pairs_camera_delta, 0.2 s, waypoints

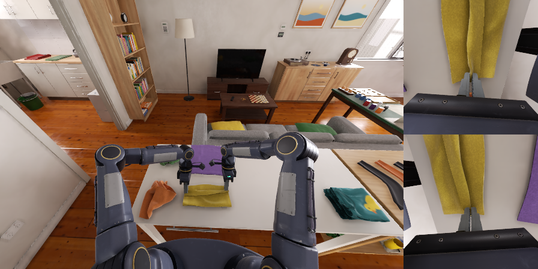R 136 296 751, -2 96 27, 4 -27 96, 2. L -86 305 740, -2 96 27, -3 27 -96, 5. Base. Camera 1595, 0 -75 -66

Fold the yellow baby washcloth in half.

R: position x=+1 y=-5 z=-1 rotation rx=-0.1 ry=+0.0 rz=-0.1 grip=+23 | L: position x=+0 y=-4 z=-2 rotation rx=-0.1 ry=+0.0 rz=+0.0 grip=+21
